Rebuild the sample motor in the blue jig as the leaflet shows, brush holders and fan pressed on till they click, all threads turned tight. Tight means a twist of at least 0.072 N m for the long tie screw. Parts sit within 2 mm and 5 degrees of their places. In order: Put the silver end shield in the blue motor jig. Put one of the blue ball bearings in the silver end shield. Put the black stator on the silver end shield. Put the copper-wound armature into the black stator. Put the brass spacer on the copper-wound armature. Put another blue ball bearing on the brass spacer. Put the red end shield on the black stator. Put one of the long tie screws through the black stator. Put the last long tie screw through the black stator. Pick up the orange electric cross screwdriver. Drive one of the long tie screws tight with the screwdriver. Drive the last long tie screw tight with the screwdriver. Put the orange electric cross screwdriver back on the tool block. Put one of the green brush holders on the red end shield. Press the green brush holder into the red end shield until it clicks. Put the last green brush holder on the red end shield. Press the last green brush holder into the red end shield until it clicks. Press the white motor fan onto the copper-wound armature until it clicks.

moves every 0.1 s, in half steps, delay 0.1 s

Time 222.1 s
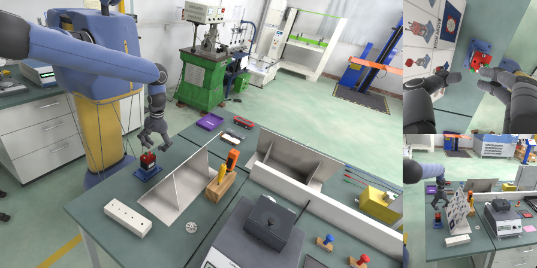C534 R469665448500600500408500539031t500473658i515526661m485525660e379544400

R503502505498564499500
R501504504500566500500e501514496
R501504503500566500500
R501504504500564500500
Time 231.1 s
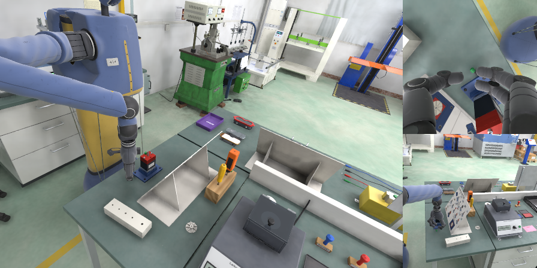C534 R443693428499600500472500596023t500476658i515522660m485521660e352564391

R501502503500472500500i500499500m500499500
R501504503500460500500
R499508502500450500500
R499510502501442498500e500502500
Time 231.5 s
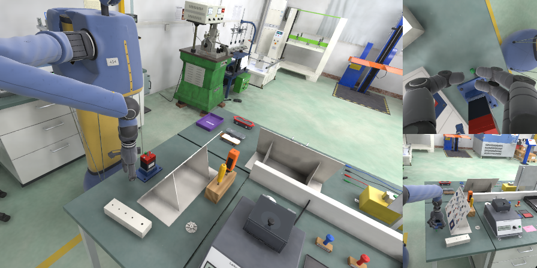C534 R443695428499600500447499585020t500478658i515521660m485521660e354563391

R499510502501440498500e500500500
R501508503501438498500e495518496
R501510503500438500500e492534493
R499510502500440500500e495524496
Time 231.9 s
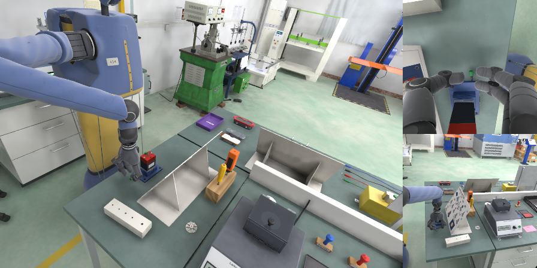C534 R444697428500600500418499558020t500478658i515521660m485521660e354564391

R497512501501440498500e498510499
R501506503501444498500
R499508504499452497500
R499524504498470499500
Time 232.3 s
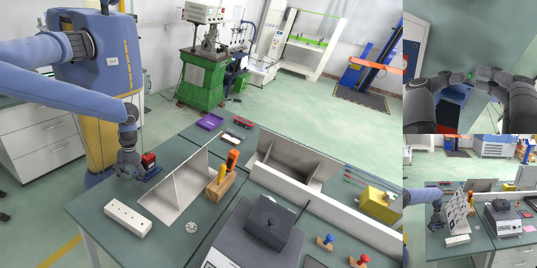C534 R444700428500600500401500515020t500478658i515521660m485521660e354567391

R499534504
R499526502500498500500
hold
hold
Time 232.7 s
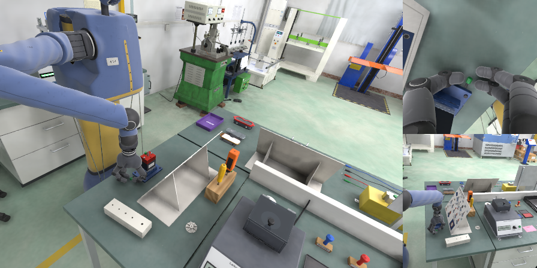C534 R444705428500600500400500510020t500478658i515521660m485521660e356570390

hold
hold
R501500503
R501502503
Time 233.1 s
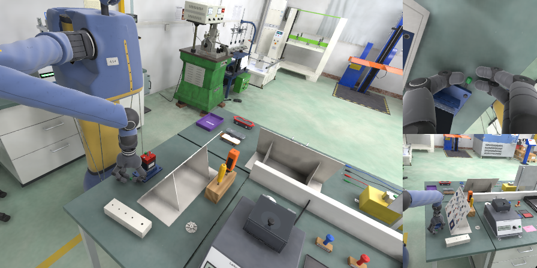C534 R444705428500600500401500510020t500478658i515521660m485521660e356570390

R499502502
R499504502
R499506502e494516498
R501504503e492520498
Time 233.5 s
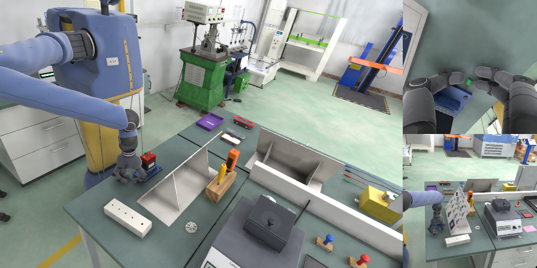C534 R444707428500600500401500510020t500478658i515521660m485521660e356571390

R499496502e498502499
Rt500499501
hold
hold
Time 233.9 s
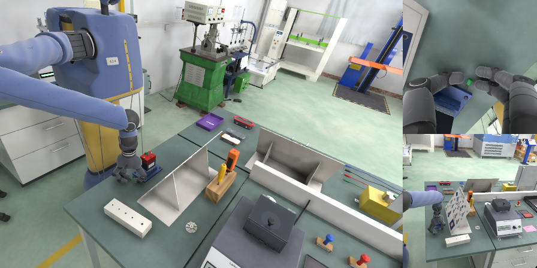C534 R444707428500600500401500510020t500478658i515521660m485521660e356571390

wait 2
Rt500503500i500497500m500497500
Rt500505500i500495500m500495500
R499498502i500495500
Rt500504500i500495500m500495500
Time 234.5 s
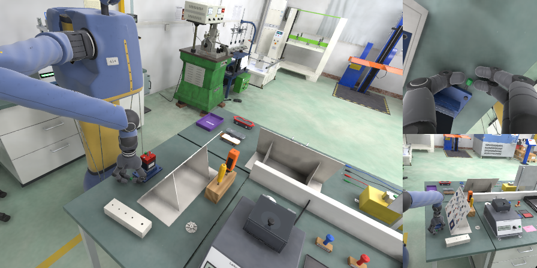C534 R444706428500600500401500510016t500480659i515519660m485518660e356571390

Rt500503500i500495500m500495500
Rt500503500i500495500m500495500
Rt500503500i500495500m500495500
Rt500499500i500495500m500500501
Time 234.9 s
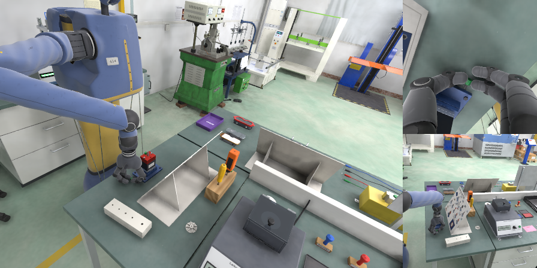C534 R444706428500600500401500510005t500485659i515512660m485512660e356571390

Rt500499500i500500499m500499500
Rt500501499i500500499m500498499
Rt500503499
Ri500499500
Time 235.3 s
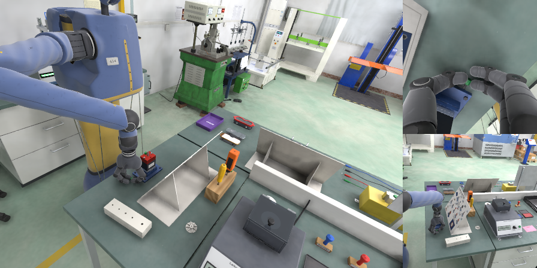C534 R444706428500600500401500510004t500485658i515510659m485512660e356571390

Rm500498499
hold
Rt500502499m500497499
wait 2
R499488502
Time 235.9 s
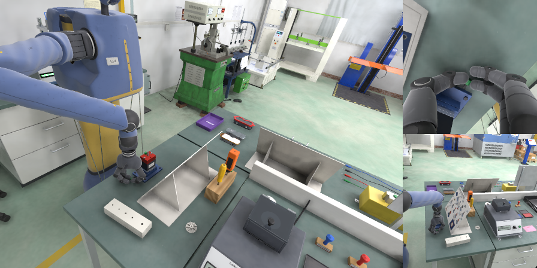C534 R444706428500600500401500510002t500486658i515509659m485511660e356571390

R499478502
R499472502
R499474504502500501500
R499478504504506499500
